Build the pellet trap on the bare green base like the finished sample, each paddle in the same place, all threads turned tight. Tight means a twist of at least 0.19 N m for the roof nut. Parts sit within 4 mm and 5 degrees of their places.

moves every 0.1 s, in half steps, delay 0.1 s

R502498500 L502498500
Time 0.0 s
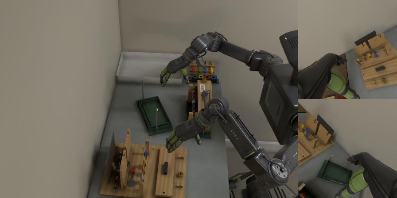C542 R528783591500600500401500488096t515488623i521606624m504606625r487607622l472604602e580768657 L531771485500600499599500513096t515512623i521394624m504394625r487393622l472396602e604762444

R502492500 L502494500
R502480500e498482500 L502480500e500482502
R502464500e499468498 L504462501e500468500
R502450500e499456498 L504448501e498456501
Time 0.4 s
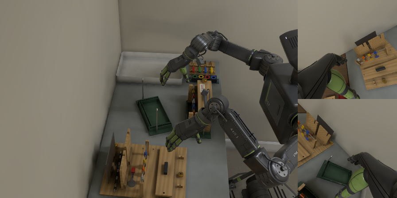C542 R528780591500600500401500488096t515488623i521606624m504606625r487607622l472604602e580767656 L531769485500600499599500513096t515512623i521394624m504394625r487393622l472396602e604761444

R504448499e499452498 L502448500e497452503
R504450499e499454498 L502452500e498456501
R502456500e499458498 L502456500e500458500
R502456500e500458500 L502456500e500458500
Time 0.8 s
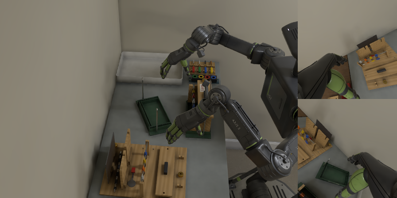C542 R528769591500600500401500488096t515488623i521606624m504606625r487607622l472604602e579757656 L531758485500600499599500513096t515512623i521394624m504394625r487393622l472396602e603751444

R502460500e500462500 L502460499e500462500
R504472501e501470502 L504472499e500470498
Re501486502 L504488501e498486500
Le498496501
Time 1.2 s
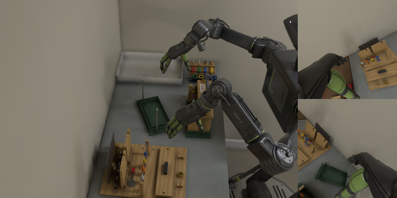C542 R528762591500600500401500488096t515488623i521606624m504606625r487607622l472604602e580749656 L531751485500600499599500513096t515512623i521394624m504394625r487393622l472396602e604743444

hold
hold
hold
B501500498
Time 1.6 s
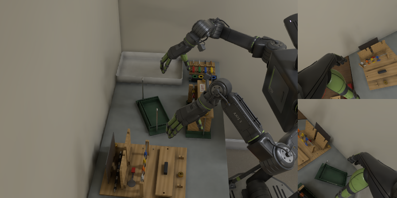C542 R528763591500600500401500488096t515488623i521606624m504606625r487607622l472604602e580748657 L531751485500600499599500513096t515512623i521394624m504394625r487393622l472396602e604742444

B505499490
B512497477
B519495463
B526493450
